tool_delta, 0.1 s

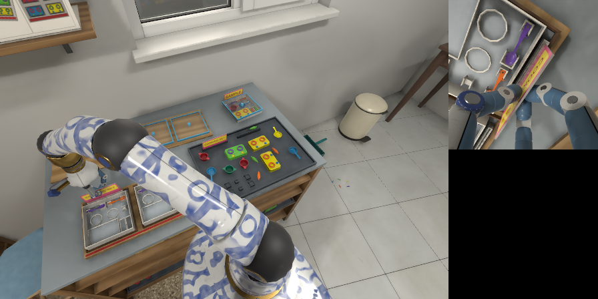R -451 692 347, 1 100 -5, -43 5 90, 2, tips 0 -10 145, 7 5 144, -7 5 144. Base. Camera 781, 0 79 61, 100 0 0

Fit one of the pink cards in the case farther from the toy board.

R500499495500500500498t500504498i497497498m503497498
